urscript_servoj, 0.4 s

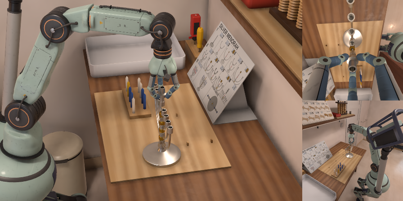R joints 27 8 74 5 88 -170, 429 -193 282, 0 0 -100, -81 59 0, 23, tips 0 -19 146, 17 10 145, -17 10 146. Torso joints 143. Base. Camera 26 -1601 1201, 21 81 -54, 97 -25 0
servoj([0.4666, 0.1452, 1.2868, 0.0914, 1.5284, -2.9698])
rq_move(214)
set_thumb([0.000, -0.019, 0.146])
set_index([0.017, 0.010, 0.145])
set_middle([-0.017, 0.010, 0.146])
set_torso([0.143])
set_base([0.000, 0.000, 0.0000])

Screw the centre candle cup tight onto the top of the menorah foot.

servoj([0.4628, 0.1440, 1.2942, 0.0868, 1.5220, -2.9653])
rq_move(239)
set_thumb([0.000, 0.005, 0.132])
set_index([-0.013, -0.006, 0.125])
set_middle([0.013, -0.008, 0.124])
